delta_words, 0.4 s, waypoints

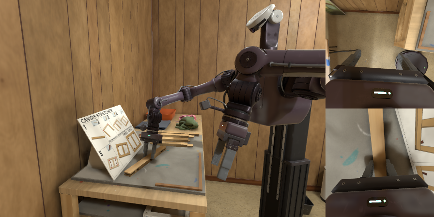R -75 409 908, -14 95 -27, -89 0 46, 35. L 148 232 446, -32 94 -14, 16 19 97, 110. Base. Camera 444, 0 17 99, 100 0 0

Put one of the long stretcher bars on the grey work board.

R right 19 up 42 near 5 tipaway 0 close 35 L right 0 B500500500
